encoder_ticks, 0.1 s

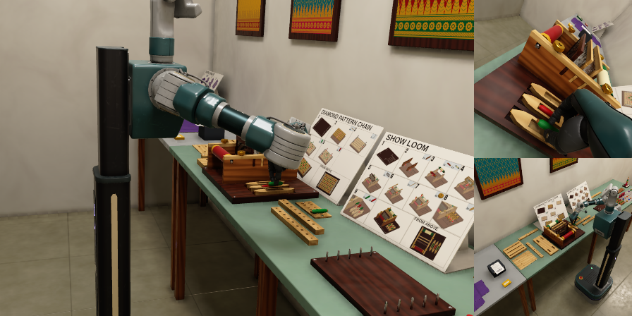R joints 66 47 -81 110 92 -55 -34, 443 -25 864, 0 0 -100, 1 100 0, 1, tips 15 36 124, 16 59 125, 6 45 65, -10 42 58, -22 41 53. Torso joints 678. Base. Camera -245 -1470 1348, 34 91 -25, 94 -34 5
2802,2581,1126,3296,3089,1417,1659,1,15,36,124,16,59,125,6,45,65,-10,42,58,-22,41,53,678,0,0,2048

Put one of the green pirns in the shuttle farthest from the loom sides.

2797,2586,1124,3301,3080,1424,1669,0,16,43,122,17,54,124,6,45,65,-10,42,57,-21,41,53,678,0,0,2048
